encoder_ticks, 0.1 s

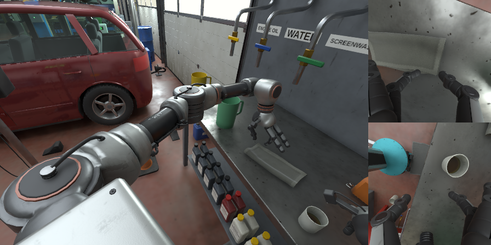R joints 109 34 -110 132 94 -73 95, 461 -119 109, 4 0 -100, 100 0 4, 79, tips 0 -49 145, 23 103 129, 0 48 147, -23 103 129. L joints 84 21 -87 38 -84 85 99, 729 194 64, -2 -18 -98, 13 98 -18, 37, tips 0 28 145, 23 -103 129, 0 -26 147, -23 -102 129. Torso joints 700. Base. Camera 111 62 564, 56 57 -61, 71 -70 0
3287,2430,798,3547,3117,1216,3128,79,0,-49,145,23,103,129,0,48,147,-23,103,129,3008,2282,1062,2475,1091,3016,3171,37,0,28,145,23,-103,129,0,-26,147,-23,-102,129,700,0,0,2048

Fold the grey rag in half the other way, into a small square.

3287,2429,799,3546,3118,1216,3128,80,0,-50,145,23,102,129,0,48,147,-23,103,129,3000,2290,1061,2491,1089,3007,3176,36,0,27,144,23,-103,129,0,-26,146,-23,-103,130,700,0,0,2048
